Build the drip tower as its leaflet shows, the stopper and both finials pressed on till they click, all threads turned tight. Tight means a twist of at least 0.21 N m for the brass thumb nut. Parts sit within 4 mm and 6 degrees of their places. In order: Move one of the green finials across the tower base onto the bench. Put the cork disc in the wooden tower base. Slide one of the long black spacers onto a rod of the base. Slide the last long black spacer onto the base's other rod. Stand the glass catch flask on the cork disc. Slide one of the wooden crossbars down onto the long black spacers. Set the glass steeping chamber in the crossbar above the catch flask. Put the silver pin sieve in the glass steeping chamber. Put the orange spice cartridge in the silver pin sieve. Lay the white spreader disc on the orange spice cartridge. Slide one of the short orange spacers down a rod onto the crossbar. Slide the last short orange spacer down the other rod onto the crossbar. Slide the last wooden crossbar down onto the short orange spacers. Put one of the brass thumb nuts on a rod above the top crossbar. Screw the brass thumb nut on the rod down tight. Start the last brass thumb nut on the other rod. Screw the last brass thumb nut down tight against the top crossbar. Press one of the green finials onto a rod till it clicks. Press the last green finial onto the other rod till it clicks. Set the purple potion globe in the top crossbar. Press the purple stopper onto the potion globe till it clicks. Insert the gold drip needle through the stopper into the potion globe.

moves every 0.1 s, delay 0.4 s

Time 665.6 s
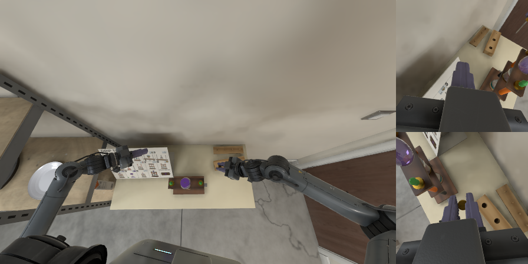C566 R526677276446582519533500594016e626599225 L434666295575550542549500413000e374619192 E511566

R457471483500495500500e471498538
R457472483500495500500e467498539
R458476482500496500500e462498537
R461480483500497500500e461498533
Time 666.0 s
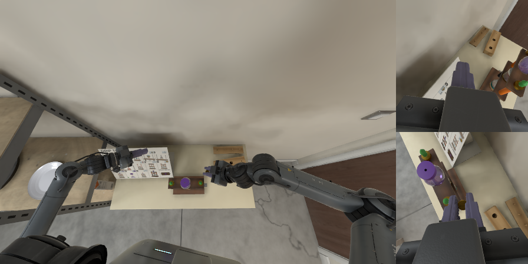C566 R508663268445582515527500596016e620601235 L434666295575550542549500413000e374619192 E511566

R471488487500497500500e470499523
R482497492e481502512
R491505496e492504503
R496508498e498506498
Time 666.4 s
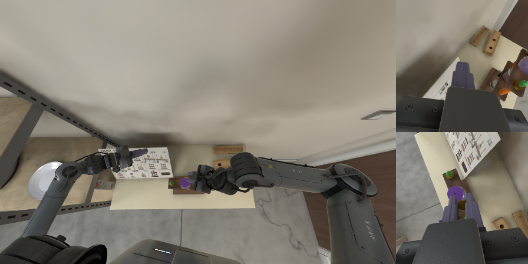C566 R488651259444582512521500598016e600599255 L434666295575550542549500413000e374619192 E511566

R499506500e501505497
Re501502499
hold
hold
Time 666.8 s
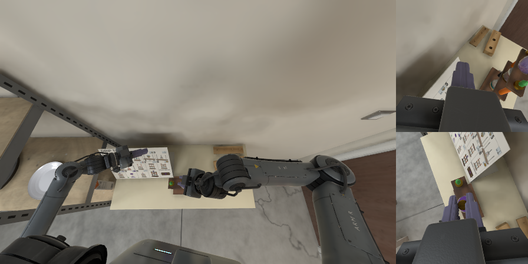C566 R483651257444582511519500598016e595600258 L434666295575550542549500413000e374619192 E511566

R500505499498499500500
R500510499497499500500
R500510500
R500507500
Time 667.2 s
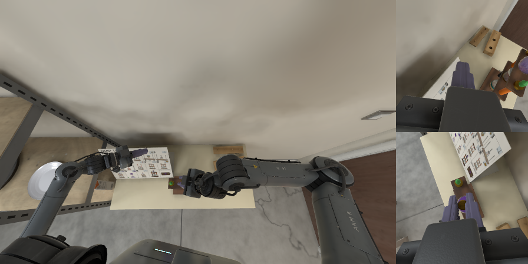C566 R483652257444582511519500598016e595601257 L434666295575550542549500413000e374619192 E511566

hold
hold
hold
R500506500
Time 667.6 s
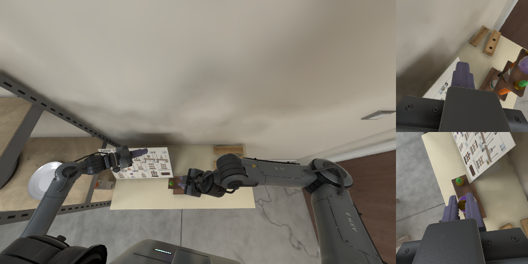C566 R483656257444583508518502598016e595603256 L434666295575550542549500413000e374619192 E511566

R500513500
R500520500
R501526500
R501527500
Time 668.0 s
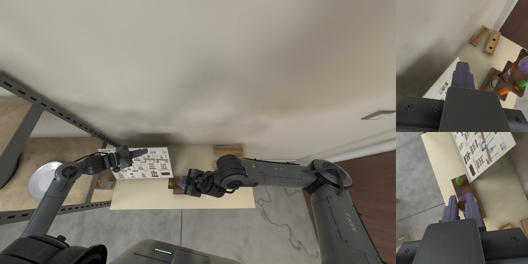C566 R483656257444583508518502598016e596604256 L434666295575550542549500413000e374619192 E511566

R500524500
R500517500
R500510500
R500505500
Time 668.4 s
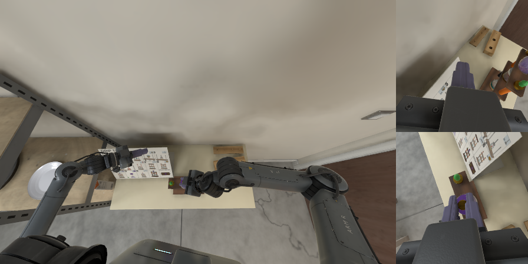C566 R483668257444583508518502598016e597610250 L434666295575550542549500413000e374619192 E511566

hold
hold
R500500500499500500515
hold
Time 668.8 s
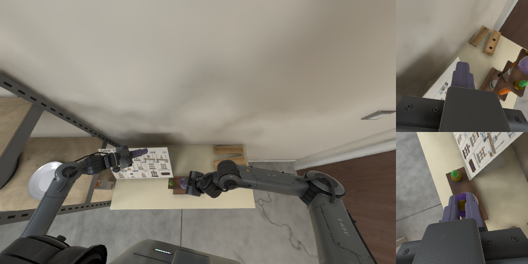C566 R483673257444583508518502598016e597613248 L434666295575550542549500413000e374619192 E511566

R500500500500500500500
hold
hold
hold
R501498500
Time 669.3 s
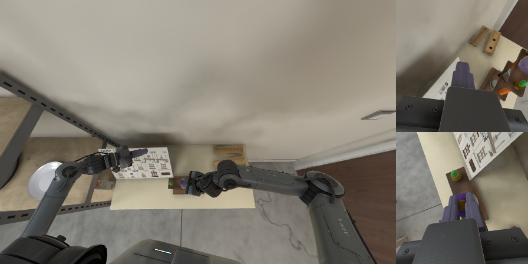C566 R483673257444583508518503598016e597613248 L434666295575550542549500413000e374619192 E511566

R505492499
R510485499500500500540e509488503
R514480498500500500540
R516477497500500500540
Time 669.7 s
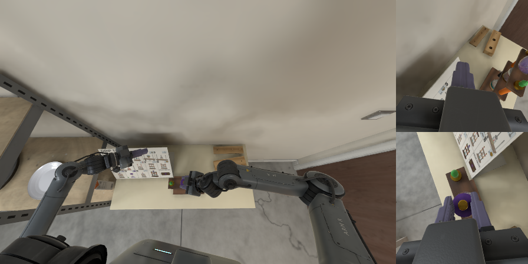C566 R483673257444583508518503598031e597613248 L434666295575550542549500413000e374619192 E511566

R514480498500500500535
R510486499
R505493499
hold
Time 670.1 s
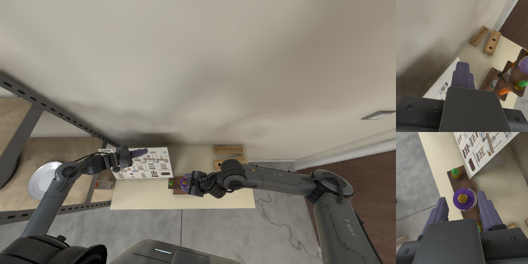C566 R487667256444583508518503598059e601609249 L434666295575550542549500413000e374619192 E511566

hold
hold
L500500500500500500540
L500500500500500500540
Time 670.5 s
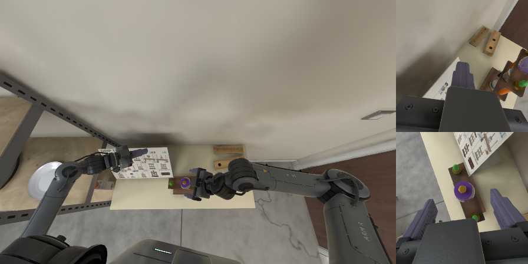C566 R491660255444583508518503598094e605605248 L434666295575550542549500413000e374619192 E511566

L500500500500500500540
L500500500500500500540
L500500500500500500540
L500500500500500500540
L500500500500500500540
L500500500500500500540
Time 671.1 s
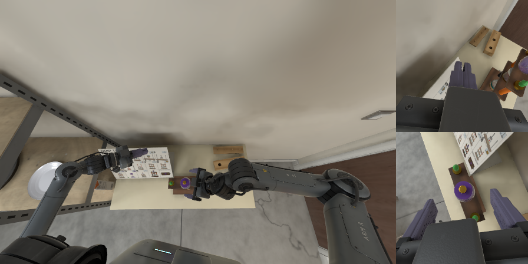C566 R491660255444583508518503598094e605604248 L434666295575550542549500413011e374619192 E511566

hold
hold
hold
hold
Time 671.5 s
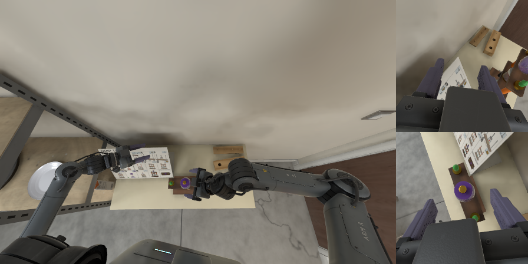C566 R491660255444583508518503598094e605604249 L434666295575550542549500413068e374619192 E511566

hold
hold
hold
hold
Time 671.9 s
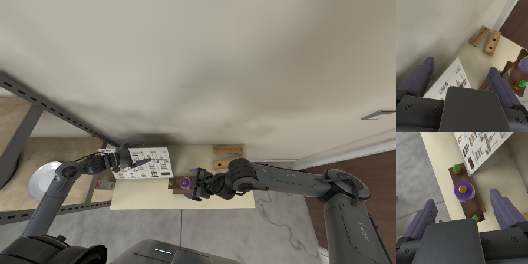C566 R491660255444583508518503598094e605604249 L434666295575550542549500413094e374619192 E511566

hold
hold
hold
hold
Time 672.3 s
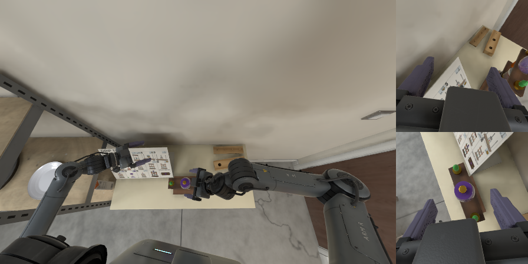C566 R491660255444583508518503598094e605604249 L434666295575550542549500413094e374619192 E511566

hold
hold
hold
hold
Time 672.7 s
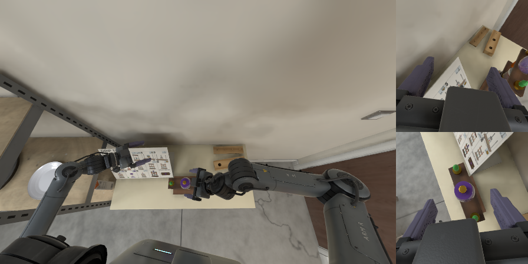C566 R491660255444583508518503598094e605604248 L434666295575550542549500413094e374619192 E511566

done
